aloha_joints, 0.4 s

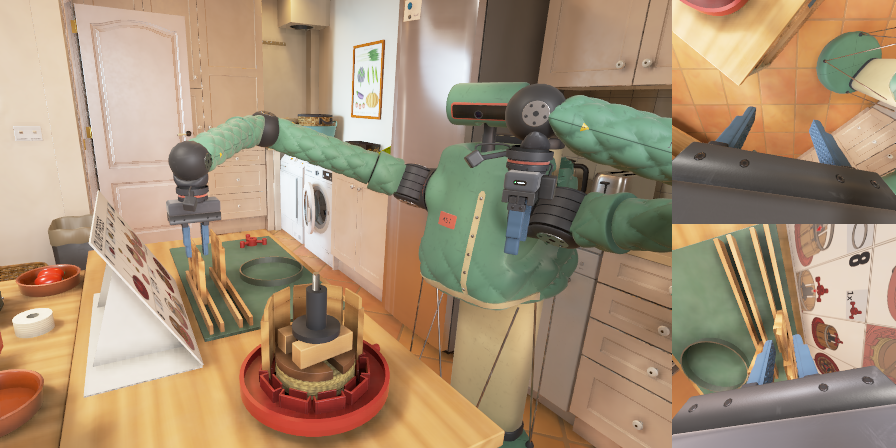R joints 117 41 -113 93 -71 84 -33, 839 -235 140, 0 0 -100, 98 -18 0, 26. L joints 126 73 -94 132 118 -105 -8, 493 343 260, 0 0 -100, -94 -34 0, 76. Torso joints 545. Base. Camera 1150 674 476, -60 -75 -28, -79 62 2
[2.196, 1.270, -1.642, 2.296, 2.061, -1.831, -0.139, 0.69, 2.034, 0.720, -1.977, 1.622, -1.239, 1.465, -0.578, 0.24, 0.545, 0.000, 0.000, 0.000]

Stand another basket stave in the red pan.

[2.196, 1.269, -1.642, 2.296, 2.061, -1.831, -0.139, 0.69, 2.027, 0.721, -1.978, 1.625, -1.246, 1.457, -0.574, 0.24, 0.545, 0.000, 0.000, 0.000]
